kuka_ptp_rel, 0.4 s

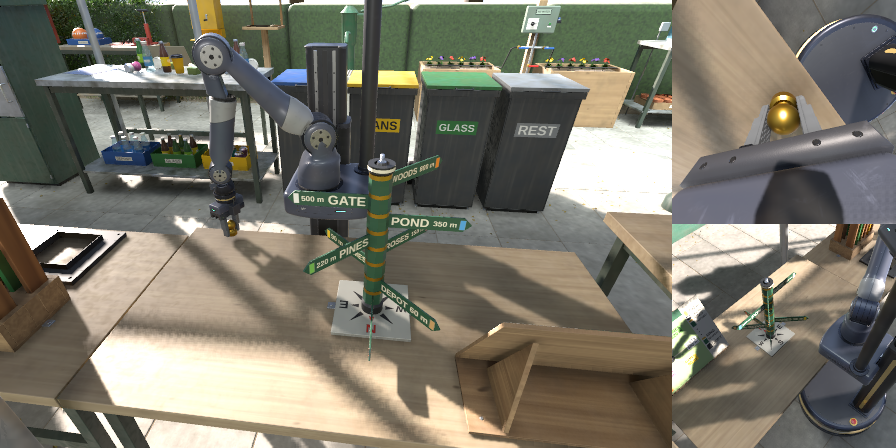R joints 71 54 115 0 11 -137, 163 -298 33, 0 0 -100, -91 40 0, 37. Torso joints 439. Base. Camera 1167 200 729, -84 -11 -54, -13 99 0

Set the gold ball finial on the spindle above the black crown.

PTP_REL {A1 -7.10, A2 -16.98, A3 3.89, A4 -0.34, A5 13.02, A6 0.23}
GRIP(24.9)
